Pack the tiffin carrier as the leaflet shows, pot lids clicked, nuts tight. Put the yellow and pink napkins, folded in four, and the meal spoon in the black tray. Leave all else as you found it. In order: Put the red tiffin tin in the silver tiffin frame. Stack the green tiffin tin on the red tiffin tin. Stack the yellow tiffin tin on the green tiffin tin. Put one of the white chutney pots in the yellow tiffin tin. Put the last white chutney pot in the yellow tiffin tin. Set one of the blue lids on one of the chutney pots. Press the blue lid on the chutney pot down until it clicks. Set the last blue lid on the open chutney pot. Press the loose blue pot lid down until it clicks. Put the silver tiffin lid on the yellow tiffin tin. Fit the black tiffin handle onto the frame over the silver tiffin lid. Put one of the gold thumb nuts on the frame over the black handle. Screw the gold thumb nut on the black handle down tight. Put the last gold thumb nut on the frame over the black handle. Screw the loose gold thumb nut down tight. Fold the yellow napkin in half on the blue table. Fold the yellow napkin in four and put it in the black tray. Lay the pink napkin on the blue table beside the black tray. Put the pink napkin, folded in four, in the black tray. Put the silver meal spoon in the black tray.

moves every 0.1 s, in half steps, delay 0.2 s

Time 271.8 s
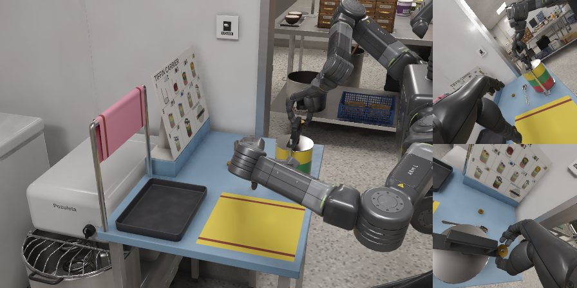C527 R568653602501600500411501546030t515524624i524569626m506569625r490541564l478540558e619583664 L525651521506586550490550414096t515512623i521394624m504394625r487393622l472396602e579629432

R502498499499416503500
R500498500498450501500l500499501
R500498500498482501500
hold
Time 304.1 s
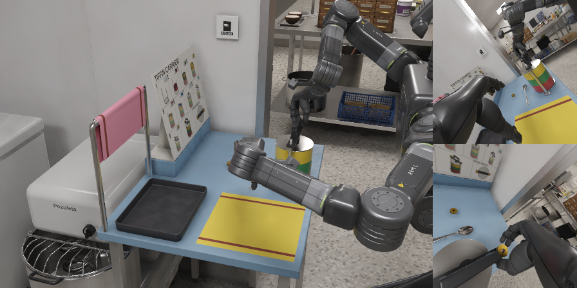C527 R568654602500600500462500592030t515524624i524569626m506568625r490541563l479539557e603579647 L525651520506586550490550414096t515512623i521394624m504394625r487393622l472396602e579629432

R503498501500410500500r500500502e553508563
R503498501498394501500r500500502
R503498501498386501500r500499501
R502498499500388500500e588544585
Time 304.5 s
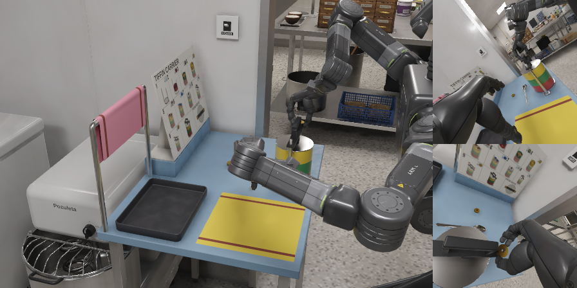C527 R568654601500600500416500554029t515524624i524569626m506568625r490541565l478539559e614582660 L525651520506586550490550414096t515512623i521394624m504394625r487393622l472396602e579629432

R502498499501398502500
R500498500499416503500
R500498500498450501500
R500498500498482501500
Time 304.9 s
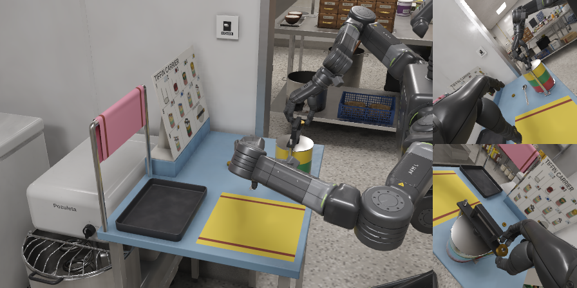C527 R568654601500600501401500485029t515524624i524569626m506568625r490540566l478539559e629591674 L525650521505586550490550414096t515512623i521394624m504394625r487393622l472396602e579628432

hold
Rt500503500i500496500m500498500
R501498502t500505500i500494500m500495500
Rt500501500i500494500
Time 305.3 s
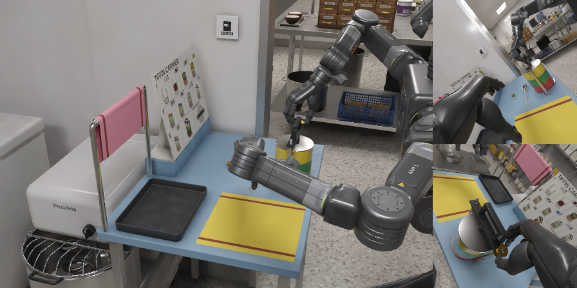C527 R568654601499600500403500477029t515525624i524568626m506568625r490540566l478539559e631592675 L525651520506586550490550414096t515512623i521394624m504394625r487393622l472396602e579629432

Ri500494500m500495500
Ri500494499m500495500
Ri500499500m500495500
Rt500506499i500497499m500499499
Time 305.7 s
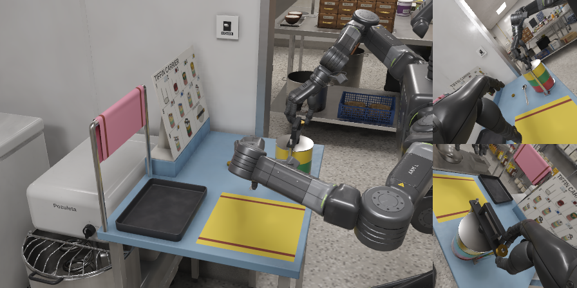C527 R568654601500600500403499477023t515524625i524562626m506562625r490540566l478539559e631592675 L525651520506586550490550414096t515512623i521394624m504394625r487393622l472396602e579628432

Rt501513497i499495498m500498498r500501498l501500499
Rt501516497i499493498m499496498r500500497l501500497
Rt501514497r500500497
R503498501500504500500i499493498m500494498r500500497
R501498502500526500500i499492498r500500497l501500498e484484487
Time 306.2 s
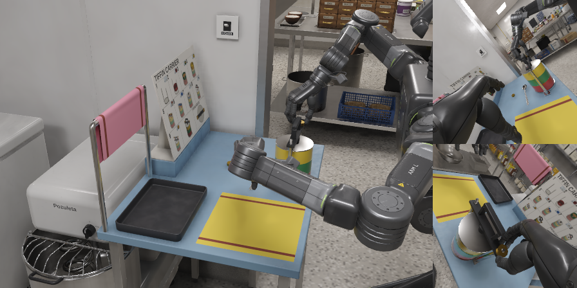C527 R568654601500600500403500477020t516526625i524561626m506562625r490540564l479539557e631592675 L525650521506586550490550414096t515512623i521394624m504394625r487393622l472396602e579628432

R501498502500552500500t500514496r500500497l501501498
R501498504500576500500t501514496r500500497l500500498
R503500503500590500500r500500497l500500498e428458438
R503500503500594500500m499493497l500500498
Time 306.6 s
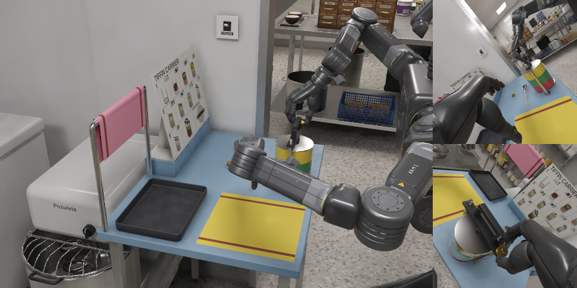C527 R568654601500600500400500502019t515527624i525560626m507562625r490540560l479540555e624588670 L525650520506586550490550414096t515512623i521394624m504394625r487393622l472396602e579628432

R503498503500596500500
R503498503500596500500t502515496i498492497m499492497r500501499l500501498e432472422
R503498503500592500500
R503498503500580500500t503516496r499501499
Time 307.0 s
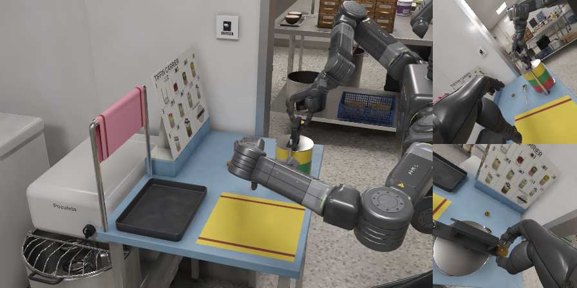C527 R568654601499600500424500565019t514527624i525560626m506562625r490540558l479540553e609580655 L525651520506586550490550414096t515512623i521394624m504394625r487393622l472396602e579629432

R505498502499562498500i498492497r499501499l500501499e472484453
R505498502499536498500
hold
Rt502517495i498490497m500492496r500502499
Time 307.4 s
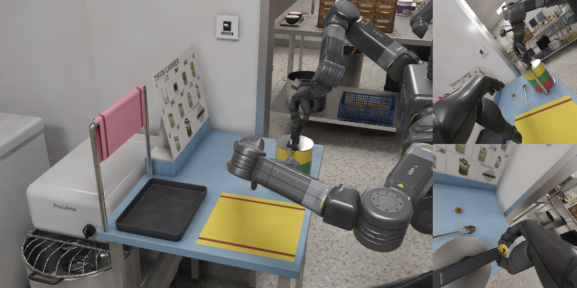C527 R568654602500600500466500594019t515527624i524561625m506562625r490541557l478541551e603577646 L525650521506586550490550414096t515512623i521394624m504394625r487393622l472396602e579628432

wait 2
Rt501509498i499495499m499496499
Rt499500500i500500499m499500500r500499500
Rt500499500i500501500m500501500
Rt500498500i500502500m500502500
Rt500498500i500502500m500502500
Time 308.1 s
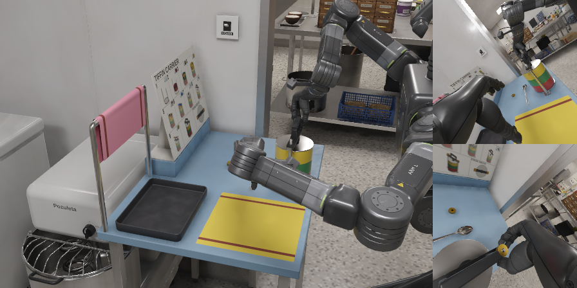C527 R568654602500600500469500595023t516525625i525563626m506563625r490542556l478542551e603578645 L525651520506586550490550414096t515512623i521394624m504394625r487393622l472396602e579628432

Rt500498500i500502500m500503500
Rt500497500i500503500m500503500
R501498502t500499500i500504500m500503500r500499502l500499501
Rt500501500i499504500r500499504l500499503
Rm500502500l501498506
R503498501501478502500m500501500r500499506
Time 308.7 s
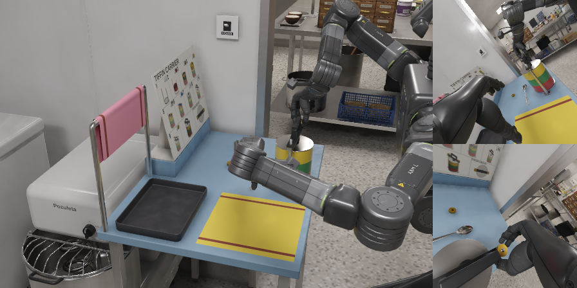C527 R568654602500600500468500595030t516523625i525568626m506568625r490541558l478541552e603578645 L525651520506586550490550414096t515512623i521394624m504394625r487393622l472396602e579628432

R501498502501440502500l500499502
R503498501500410500500t499501500r500500504l500500502e548506561
R503498501500394500500r500500502
R503498501500388500500r500500502e578530587
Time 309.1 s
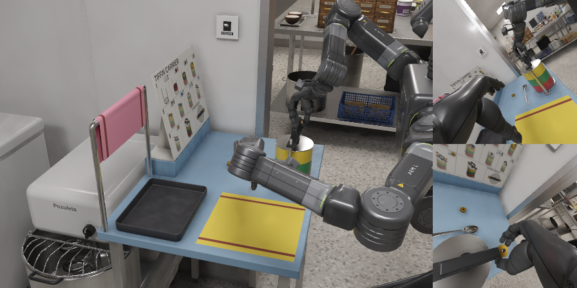C527 R568654602500600500436500577030t516524625i524569626m506569625r490540564l478539556e608578652 L525651520506586550490550414096t515512623i521394624m504394625r487393622l472396602e579628432

R502500499500386500500l500500502
R502498499498392501500r500500501e587546577
R502498499498404501500
R500498500499432503500l501500501
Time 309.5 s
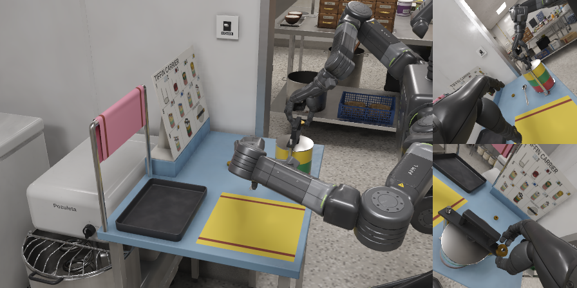C527 R568654601501600500400501508029t515525625i524569626m506569625r490540566l478539559e625586670 L525650521506586550490550414096t515512623i521394624m504394625r487393622l472396602e579629432

R501500502498466501500
hold
R502498499
Rt500506500i500493500m500495500
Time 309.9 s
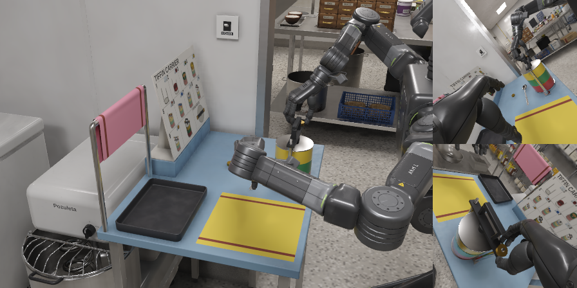C527 R568654601500600500403500476029t515525625i524569626m506569625r490540566l479539560e632590675 L525650521506586550490550414096t515512623i521394624m504394625r487393622l472396602e579629432

hold
Rt500501500i500493500m500495500
Ri500493499m500495500
Rt501505499i500496499m500498499
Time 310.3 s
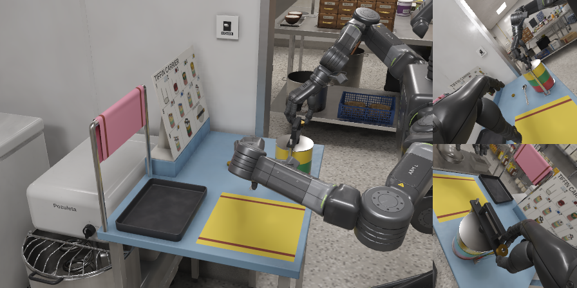C527 R568654601500600500403500477022t515527625i524563626m506565626r490540566l479539560e631590675 L525650521506586550490550414096t515512623i521394624m504394625r487393622l472396602e579629432

Rt501513497i499495498m500497498r500500498l500500498
Rt502520494i498493497m500495497r500500497
Rt502521494i498492497m500493497l501500497
R501498502500514500500i498491497r500500497
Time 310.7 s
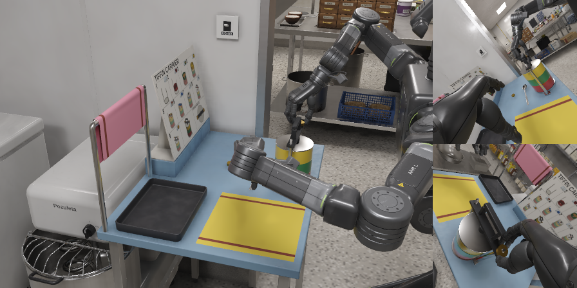C527 R568654601500600500403500477020t515528625i524561626m506563625r490540564l479539558e631590675 L525651521506586550490550414096t515512623i521394624m504394625r487393622l472396602e579629432

R499498503500540500500t501518495r500500497l501500498
R499498503500566500500l500500498e453466463
R501498502500584500500r500500497l500500498
R501498504502592499500
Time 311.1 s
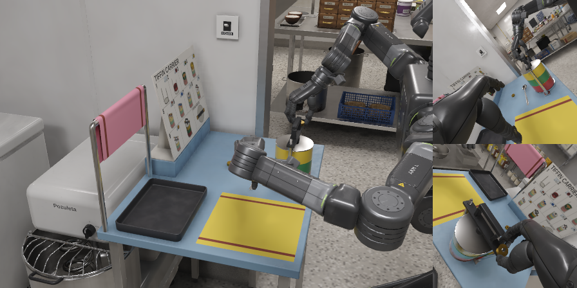C527 R568654601500600499400500502019t515528624i524561625m507563625r490540561l479539555e626587671 L525650520505587550490550414096t515512623i521394624m504394625r487393622l472396602e579628432

R501498504500596500500r500501497l500501498e426460424
R502498506500596500500
R502498506500596500500
R504498505502586499500r499501498l500501498
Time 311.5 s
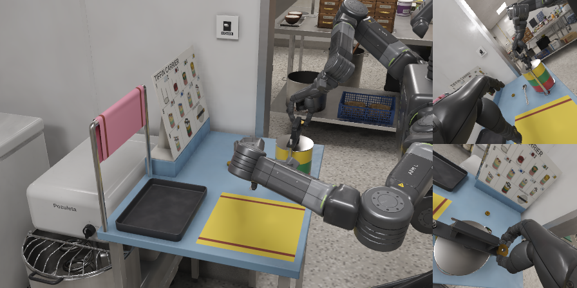C527 R568654601500600499424500565019t514528624i524561625m507563625r491541558l479540553e612579656 L525651520506586550490550414096t515512623i521394624m504394625r487393622l472396602e579629432

R504498505502572499500
R504498505500550500500
Rt502519494r500502499l500501499
R504498505500506500500
